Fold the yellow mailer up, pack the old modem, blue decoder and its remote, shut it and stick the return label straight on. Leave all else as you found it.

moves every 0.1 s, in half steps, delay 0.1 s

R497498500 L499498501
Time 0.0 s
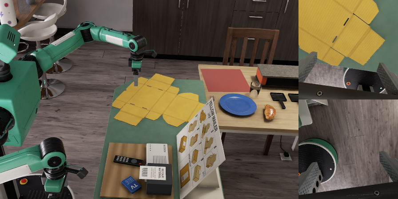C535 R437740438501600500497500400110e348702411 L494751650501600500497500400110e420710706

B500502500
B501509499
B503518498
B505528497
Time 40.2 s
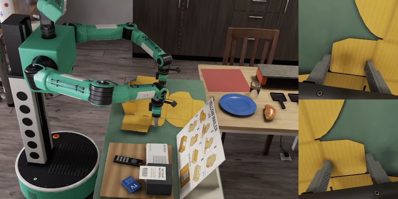C535 R523804622501600504487504401061e456717563 L534803700500600496487496401062e477738775

L496498493
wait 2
R497496508 L496494493
R497492508500500500500 L496492493500500500500
R499488510497500500500 L497488492503500500500e504492487
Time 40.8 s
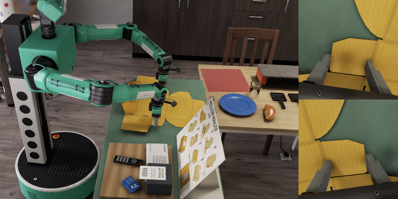C535 R523804622500600504487504401061e456717563 L534803700500600496487496401062e477738775

R500486508497498500500 L497486492503500500500e506486486
R500486508497498500500 L496484490504500499500
R499484510494500500500 L496484490506500500500
R497482511492500500500 L497482489507502499500
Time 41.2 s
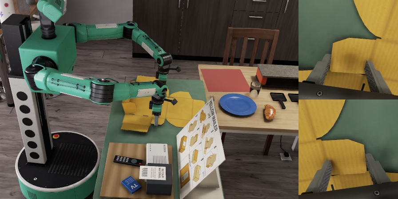C535 R523802622500600499487499401061e457715565 L534800700500600501487502401062e478735773

R499482513492500500500 L496482487507500499500
R500482514493500501500 L496482487507500499500
R500484514493498501500 L494484486507500499500
R499484516492498500500 L496484484507500499500
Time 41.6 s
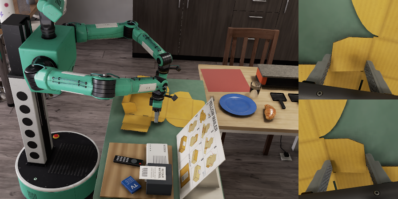C535 R523799623499600491486491401061e458712569 L534797699501600509487509401062e479732769

R500484517490500501500 L496484482510502499500
R500484520490500501500e516488535 L496484482510502499500
R500486520490498501500e514486537 L494488480510500499500
R500488520490498501500 L494488480508500497500
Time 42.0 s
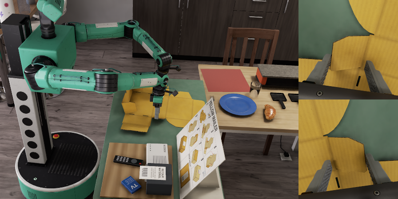C535 R524795625498598482487482403061e461709575 L533793696502598518487518402062e480729764

R500492520492500500500 L494490480507500499500
R500496514497500500500
L497502492500502500500
L497504494
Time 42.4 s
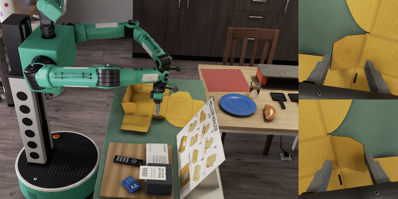C535 R524793628497597475487475404061e462707581 L533791694503597524488524404062e482727759

hold
L499504496496500501500
R497502492516498499500 L499502510486500503500
R494500475530498496500 L501500527470500504500
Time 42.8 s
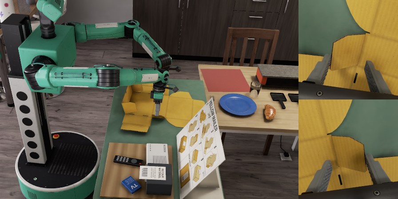C535 R524793628497597477487476404061e462707581 L533791694503597523487524404061e482727758

R493504465537500494500 L503504537463500506500
R490510465537500494500 L503510537462500504500
R491520475538500496500 L501520527462500504500
R497524486538500496500e470542445 L501524516463500506500
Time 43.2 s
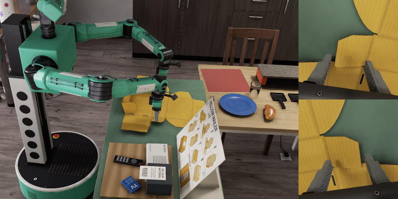C535 R523795620501600503487503401060e455711563 L534794701500600497487497401060e477732774

R499520496535500496500e476544456 L499520504463500506500e482538538
R500510506534500494500e474544460 L497512494465498504500e480530534
R500502517531500494500e483536475 L496502484470498504500
R501496524523500497500 L494496477477500503500
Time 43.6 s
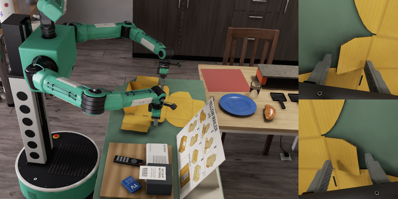C535 R523799620504595529488530405060e449720552 L534798701496595470488470405060e472740785

R501490524513500499500 L496490476487500501500
R501486521 L496486479
R500480525 L494480475
R501476533 L493478470
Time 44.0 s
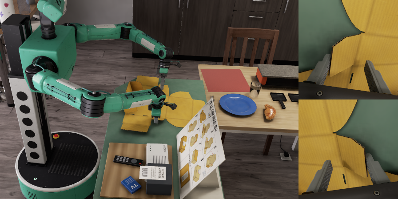C535 R524797625505593537488537408060e448723551 L533795696495593463488463408060e472742785

R504476541 L491476460
R504480549 L490478451
R504488558507500499500 L489486441493500501500
R506496562514500497500e521514527 L490500436484500501500e510512470
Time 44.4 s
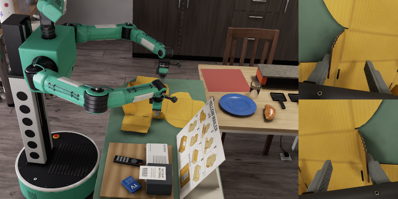C535 R525792635505593538488538408060e451721555 L532790687495593462488462408061e474740780

R507510555520500497500e514526517 L491514443479500501500
R506518545525500497500 L491518458475500503500
R501522530523500497500 L493522470477500503500
R501518518517500497500 L494518480483500503500
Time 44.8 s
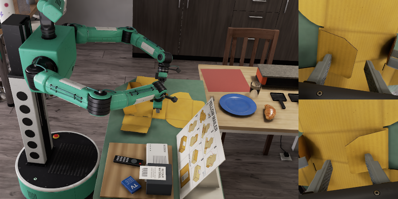C535 R526795646506585551489552415060e454726558 L531794676493585448489448415060e475746777

R499510510511500497500 L496512490490500501500
R499504504 L496506496
L496500499497500500500
R497500500 L497498500500500500500
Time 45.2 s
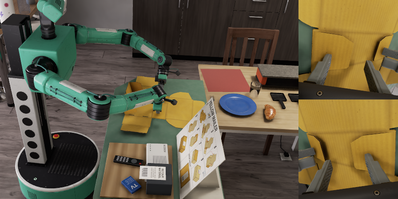C535 R527797647508582557490557419060e453731557 L530796674493582443489443419060e474750777

R497482492490500501500 L500480511510500499500
R494460477476500504500 L501458524523500497500
R490454456467500504500 L506454545533500496500
R487464436465500504500e499438507 L507464564535500496500e507440496
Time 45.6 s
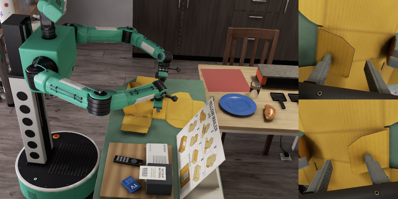C535 R526792644506588547489547413060e454726558 L531790678494588453489452413060e475745777

R490456439463500506500e500432514 L507456561537500494500
R493440459465500504500 L504440541537500494500
R496454479475500503500 L501454521524500496500
R499478493 L500478506
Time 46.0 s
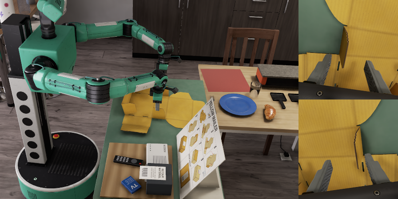C535 R525782633504597523488523404060e453712560 L532780689497597477488477403060e477732776

hold
hold
R497498500
hold
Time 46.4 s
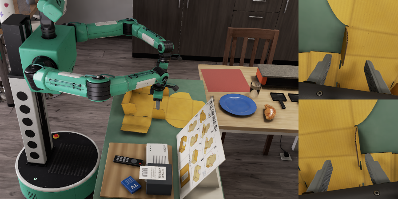C535 R525781633503598521488521403060e453709561 L532779689498598479488479403060e477730775

hold
R496498501 L499498501
hold
hold
R499498499500484500540 L465502468506502500540
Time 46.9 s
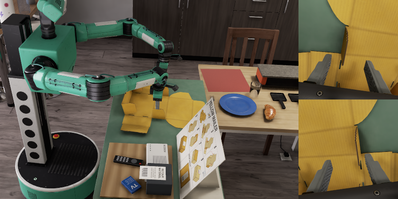C535 R524781633503598521488521403060e453709561 L532779689498598479488479403060e477730775

R499498499499468499540 L431506434508502500540
R499498499499462499540 L415512421511500497540e515494453
R499496499499462499526e507504510 L418522432514500497525e514492452
R499498499497462500500 L419544453518502499500e514502449
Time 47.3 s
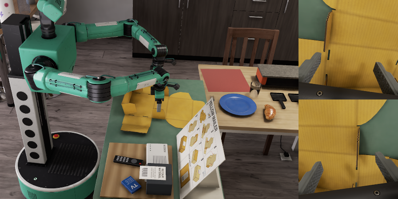C535 R525781632499598521507521402103e454711562 L521781678498599484487484402101e479729769

R499500499499462501500 L429566475521500499500e511514458
R500498500500462500500 L452574489517500497500
R499498499499462499500 L475572497510500499500
R499494499499462499500 L487562501
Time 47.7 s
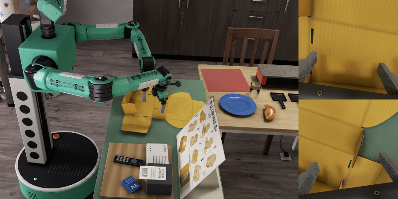C535 R525781632493598519535520408110e456713564 L507794670500600498487498401110e481731760

R499496499497462500500 L494548503
R500498500497462500500 L499526501
R501500499499462499500
R501502496499462499500e510504516
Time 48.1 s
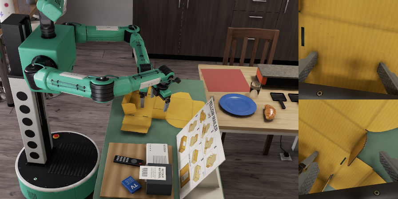C535 R525780632489598516560519422110e458714567 L505803670500600500487500401110e481735759

R501500496499462499500
R501496499500462500500
R501498499499464501500
R503498497497464500500
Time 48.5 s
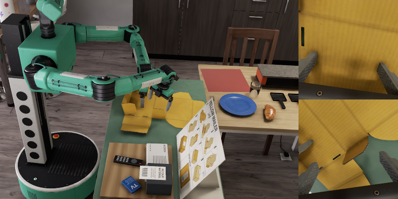C535 R525780631486598512578518440110e459715569 L505803670500600500487500401110e481735759

R501500496499462499500e507498516
R500504497499462499500
R500512497499464499500
R499544499500476500500
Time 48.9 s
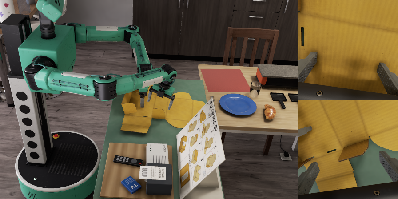C535 R525781630483598506593518468110e460715572 L505803670500600500487500401110e482736759

R492570500500490500500
R480552503
R470516504e494502486
R467486504500500500500e490484484
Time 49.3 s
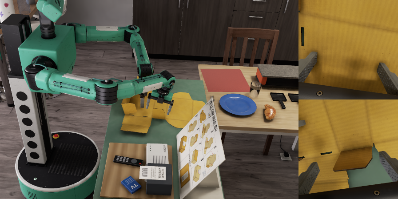C535 R523792630483598504596518479110e461721571 L505803670500600500487500401110e481736759

R467470504
R463470506
R459474507
R452480509
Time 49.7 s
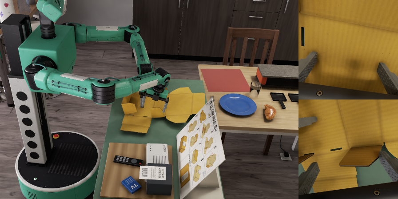C535 R517787631484599504596516479110e458717567 L505803670500600500487500401110e482736759

R449486509
R446494509
R445500507e489496483
R446506509e491494489
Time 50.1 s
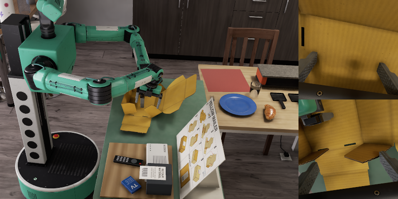C535 R508782632486599504597515479110e455714561 L505803670500600500486500401110e482736759

R453510507
R463512506
R475512503500500506500
R484518501497500492500
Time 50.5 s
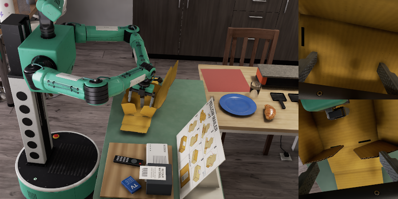C535 R499782634486599504597515479110e452712558 L505803670500600500486500401110e482736759

R493522501494500480500
R496518501497500486500
hold
hold
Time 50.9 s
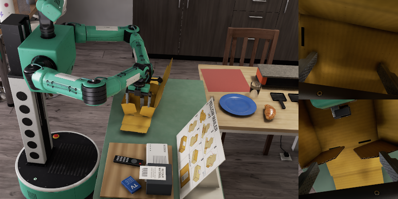C535 R497784634498600501598502479110e450711556 L505803670500600500486500401110e481736759

R497516500500500503460
R497524503499498501460
R497530503499498501460
R497530503500498500472
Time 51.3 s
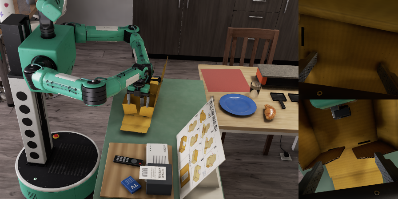C535 R497785634499600501598501480083e450712556 L505803670500600500486500401110e482736759

R494526503500498500500
R499526501
R499526501
hold
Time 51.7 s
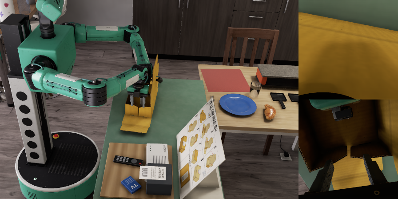C535 R497787634499600501598501480055e451713556 L505803670500600500487500401110e482736759

R499526501499500499500
hold
hold
R499526501500500500511 L500490503500502500460
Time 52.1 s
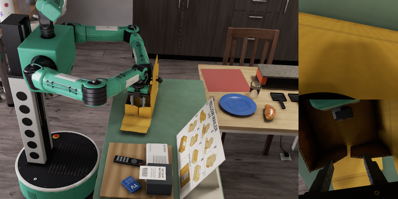C535 R497787634500600500598500481055e451713556 L505803670500600500487500401110e482736759

R500526500 L500460506499502499460e499476513
Re504506504 L503426503490500490460e496458527
L506406500484498479460e492450537
L510404496483498475460
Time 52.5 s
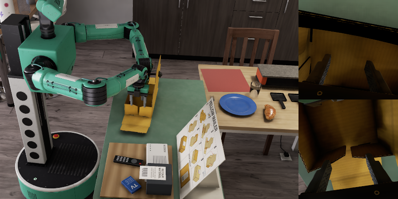C535 R497786635501600501598500481063e451712556 L506792671506600495486496401051e481731762

L517412491482498473460
L523416486480496472500
L524420484480494472500
L527422484482494473500e492468520
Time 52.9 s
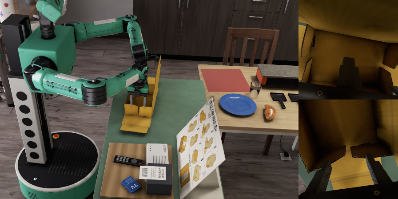C535 R497786635501600501598499481063e450712556 L509773669527595482486486402000e479722769

L530426484483496472500
L545438483484496473500
L562458480486494475500
L572480479490496482500
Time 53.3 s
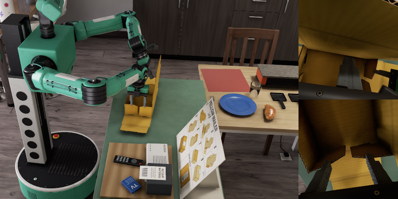C535 R497786635501600501598499481063e451712556 L518758666547584473486476404000e477717772

L571500480494498489500e508510477
L565512486497498494500e508510477
L552516496e506512486
L500512523501502510500e496506516
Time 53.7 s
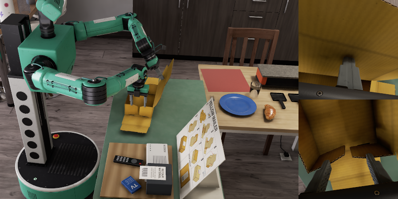C535 R498786635502600501598498481064e451711556 L532757662553579470486474405000e479718768

L448504555504506521500e483498551
L427500574503508525500e475500571
L428504578500508528500e469508579
L442510584496510527500e462520586
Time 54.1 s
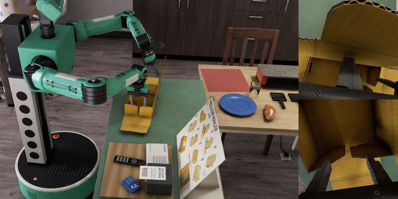C535 R497786635502600501598498481063e450711556 L522759674540586469486473405000e475719777

L458514591492510525500e453528592
L473520595487510524500e448534589
L483522593484510524500e444536585
L487522592483508523500e439534581
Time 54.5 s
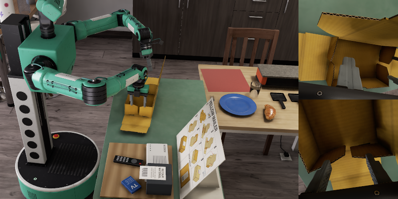C535 R497786635501600501598499481063e450712556 L514762693522589460485463409000e465724796

L487522595482508521500
L487522595484510521500
L489522593484510521500
L490528589483508520500
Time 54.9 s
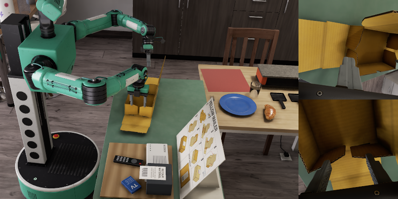C535 R497786635501600501598499481063e451711556 L511767714504585448485449415000e452731812

L492538585482506518500
L496554572483506514500
L500568559483504511500e469524520
L503582548484502507500e475526514
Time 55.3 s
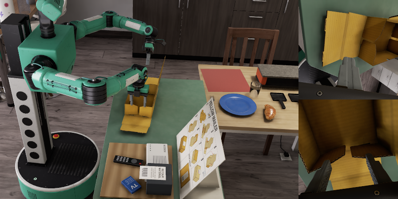C535 R497786635501600501598499481063e451711556 L509777732492576436488436424000e440738821

L504580535486500503500e484528507
L503552517
hold
L500498497500500500500
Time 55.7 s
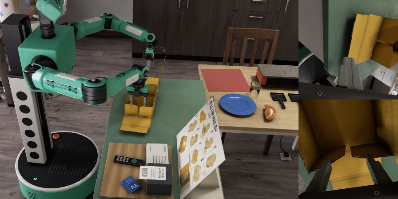C535 R497786635501600501598499481063e450712556 L510790739490571430490429430000e436743823

hold
L500500500
L500506497
L497536483
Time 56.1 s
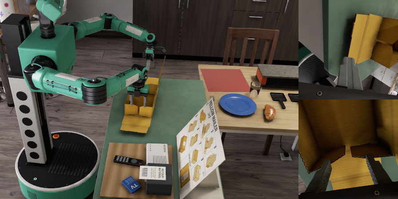C535 R497786635501600501598499481063e451712556 L510790739490570430490429430000e436743823

L493562467
L490548451
L489518441
L491480446
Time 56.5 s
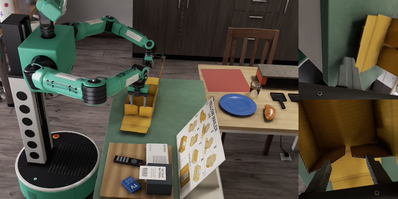C535 R497786635501600501598499481063e450712556 L509800731490570430490429430000e438747821

L494456455
L496444459e517480491
L494448463
L496468476
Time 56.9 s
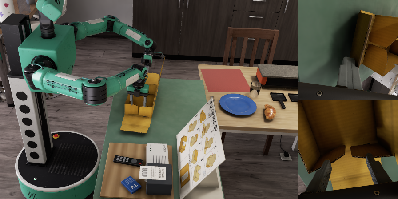C535 R497786635501600501598499481063e451712556 L507791722490571430490429430000e441745819

hold
hold
L500500497
L500500497500500500540
L500500497500500500540
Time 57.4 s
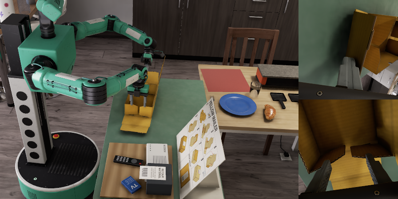C535 R497786635501600501598499481063e451712556 L507788720490571430490429430000e442744819

L500500497500500500540
L500500497500500500534
hold
hold
